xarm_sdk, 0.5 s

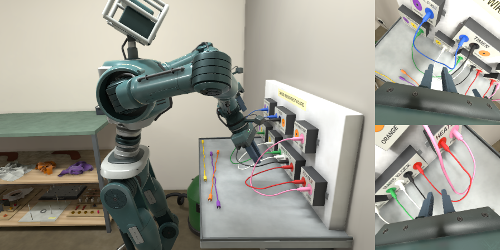R 471 -161 136, 49 -8 -87, -42 -89 -15, 21. L 454 73 264, 50 13 -86, 35 -94 6, 21. Base. Camera 263 -964 507, -4 96 -29, 100 3 -4
right.set_servo_cartesian([470.8, -160.6, 135.7, -170.1, -28.1, -30.0])
right.set_gripper_position(163)
left.set_servo_cartesian([454.4, 73.5, 264.0, 176.1, -30.6, 22.5])
left.set_gripper_position(166)
base.move(0.0, 0.0, 0.0)

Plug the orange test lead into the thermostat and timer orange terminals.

right.set_servo_cartesian([418.9, -186.3, 132.4, -173.8, -28.0, -50.0])
left.set_servo_cartesian([396.2, 126.7, 236.4, 177.4, -30.7, 40.9])
base.move(0.1, 0.0, 0.0)
